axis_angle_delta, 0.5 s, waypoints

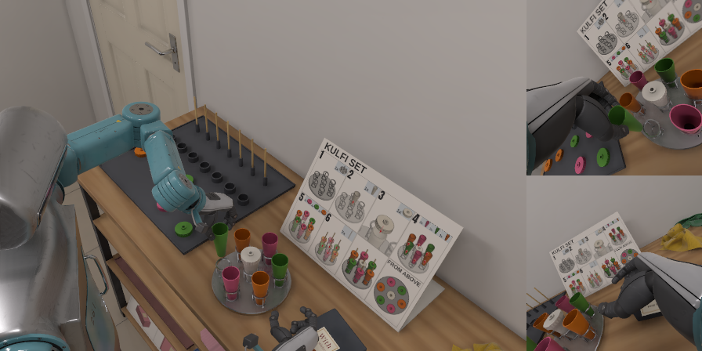R 517 -87 142, 10 93 -34, 99 -11 0, 29, tips 15 16 124, 15 77 125, 6 43 74. L 430 179 155, 1 0 -100, -88 -48 -1, 35, tips 15 -20 124, 22 -70 126, 4 -70 125. Base. Camera 275 -646 1083, 23 71 -67, 95 -30 1

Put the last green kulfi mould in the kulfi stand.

right position: 0.0 0.0 0.0; gripper: 2.9; thumb: 0.1 0.1 0.0; index: 0.0 0.0 0.0; middle: 0.0 0.0 0.0
left position: -0.2 -2.9 0.0; rotation: -0.20 0.16 0.97 0.6; gripper: 2.0; thumb: 0.3 -1.4 -0.2; index: 0.0 0.9 -0.2; middle: 0.0 0.4 -0.1
